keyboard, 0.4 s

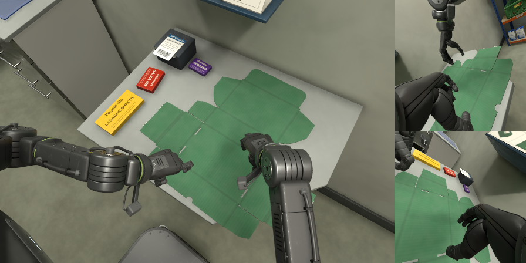R 86 615 237, 1 100 -1, -26 1 96, 50, tips 13 8 104, 18 71 105, 3 71 105, -10 71 102, -23 73 92. L -106 612 191, 6 100 3, -89 7 -44, 29, tips 13 -11 92, 13 -67 91, 5 -37 62, -8 -34 55, -18 -33 50. Base. Camera 751, -7 89 46, 100 8 0

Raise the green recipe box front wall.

R> a5 r4 w11 q16
